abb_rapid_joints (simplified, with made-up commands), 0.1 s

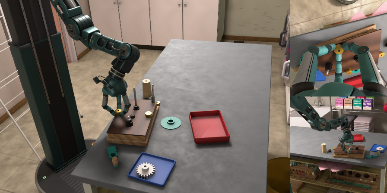R joints -4 29 56 -36 -101 -69, 509 -35 66, -1 1 -100, 33 94 0, 21, tips 0 -18 152, 17 10 152, -16 9 151. Torso joints 822. Base. Camera 1317 -667 747, -61 60 -52, 73 68 -7
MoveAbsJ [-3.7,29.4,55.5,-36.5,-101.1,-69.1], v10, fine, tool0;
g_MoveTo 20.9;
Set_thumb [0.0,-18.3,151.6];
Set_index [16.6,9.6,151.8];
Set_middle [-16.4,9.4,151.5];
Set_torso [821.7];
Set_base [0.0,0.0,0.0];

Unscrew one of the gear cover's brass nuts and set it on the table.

MoveAbsJ [-4.7,21.3,69.4,-39.6,-88.3,-92.8], v600, fine, tool0;
g_MoveTo 6.3;
Set_thumb [0.0,-9.2,147.4];
Set_index [4.3,2.0,145.3];
Set_middle [-5.0,2.8,145.4];
Set_base [-0.1,0.0,0.0];
